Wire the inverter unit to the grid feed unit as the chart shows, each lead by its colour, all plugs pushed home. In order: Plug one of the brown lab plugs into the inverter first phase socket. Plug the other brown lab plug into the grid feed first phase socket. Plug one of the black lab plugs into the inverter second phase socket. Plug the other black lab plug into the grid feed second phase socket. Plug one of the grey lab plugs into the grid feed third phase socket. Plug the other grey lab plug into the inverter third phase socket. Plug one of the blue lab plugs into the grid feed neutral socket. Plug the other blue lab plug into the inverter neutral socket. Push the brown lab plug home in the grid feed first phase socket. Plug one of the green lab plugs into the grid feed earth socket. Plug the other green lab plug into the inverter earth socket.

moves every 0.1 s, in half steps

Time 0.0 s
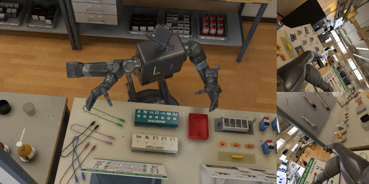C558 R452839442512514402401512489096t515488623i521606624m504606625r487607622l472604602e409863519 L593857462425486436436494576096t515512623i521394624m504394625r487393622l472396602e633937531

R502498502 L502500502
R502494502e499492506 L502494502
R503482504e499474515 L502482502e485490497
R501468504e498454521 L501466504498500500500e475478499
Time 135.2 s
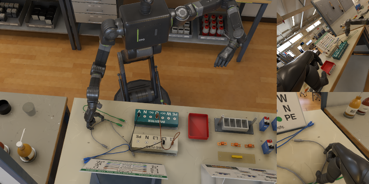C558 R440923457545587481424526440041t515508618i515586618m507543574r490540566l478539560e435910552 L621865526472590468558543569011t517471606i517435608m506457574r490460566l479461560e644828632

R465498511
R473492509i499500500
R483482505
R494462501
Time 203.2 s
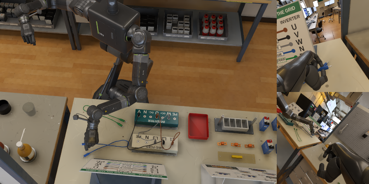C558 R340865568515591460530458415010t518529606i517565608m506543574r490540566l478539560e357865667 L427912419468594492486504599002t518466606i519443607m507455562r490457556l478458551e502887492

L548414473493508463500t501492496i502508496e501446461
L550412474493508461500t501493496i502507496
L554416475493508461500
L557420477493508461500
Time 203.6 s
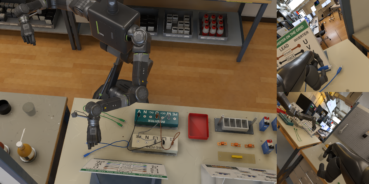C558 R340865568515591460530458415010t518529606i517565608m506543574r490540566l478539560e357865667 L438896414493599488493511599002t518466606i520443607m507455562r490457556l478458551e503877485

L561424478493510461500i500507496
L564428482493510461500
L570436485495508460500
L575442488495508460500
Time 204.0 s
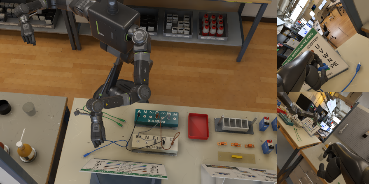C558 R340865568515591460530458415010t518529606i517565608m506543574r490540566l478539560e357865667 L451883410518597484502516599002t518466606i519443607m507455562r490457556l478458551e506869481

L582452493493508463500
L585460496493508463500
L590476503493508463500
L595486506493508461500e573484500
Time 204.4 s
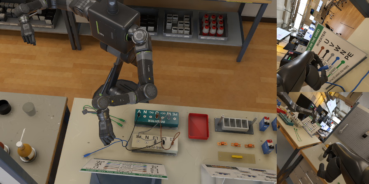C558 R340865568515591460530458415010t518529606i517565608m506543574r490540566l478539560e357865667 L468876410540589478512518598002t518466606i519443607m507455562r490457556l478458551e515865479

L598500512493510461500
L594508515493510463500t501492497i502508496
L593516519495508462500t500493497i501507496
L592524521495508462500t500492496i501508495
